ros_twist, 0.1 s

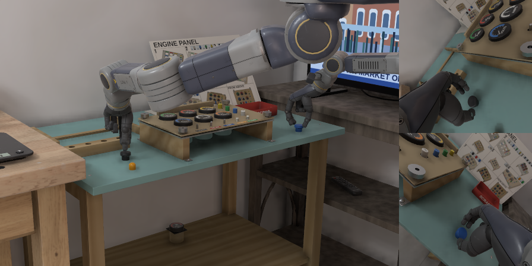R 584 -313 31, 0 0 -100, 98 18 0, 32, tips 15 25 124, 24 72 125, 6 72 124, -10 40 65, -21 39 59. L 660 295 48, 0 0 -100, -87 50 0, 42, tips 15 -18 124, 23 -75 125, 6 -75 125, -10 -40 66, -21 -40 59. Base. Camera -641 1024 500, 77 -58 -27, -60 -80 1

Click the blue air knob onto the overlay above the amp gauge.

right_twist: {linear: {x: 0.000, y: -0.004, z: -0.024}, angular: {x: 0.00, y: 0.00, z: 0.00}}
right_gripper: {position: 0.027}
right_thumb: {thumb_x: 0.000, thumb_y: 0.093, thumb_z: 0.008}
right_index: {index_x: 0.000, index_y: -0.084, index_z: 0.005}
right_middle: {middle_x: 0.000, middle_y: -0.065, middle_z: 0.005}
right_ring: {ring_x: 0.000, ring_y: 0.000, ring_z: 0.000}
right_little: {little_x: 0.000, little_y: 0.000, little_z: 0.000}
left_twist: {linear: {x: 0.000, y: 0.000, z: 0.000}, angular: {x: 0.00, y: 0.00, z: 0.00}}
left_gripper: {position: 0.042}
left_thumb: {thumb_x: 0.000, thumb_y: 0.000, thumb_z: 0.000}
left_index: {index_x: 0.000, index_y: 0.000, index_z: 0.000}
left_middle: {middle_x: 0.000, middle_y: 0.000, middle_z: 0.000}
left_ring: {ring_x: 0.000, ring_y: 0.000, ring_z: 0.000}
left_little: {little_x: 0.000, little_y: 0.000, little_z: 0.000}
cmd_vel: {linear: {x: 0.000, y: 0.000}, angular: {z: 0.00}}
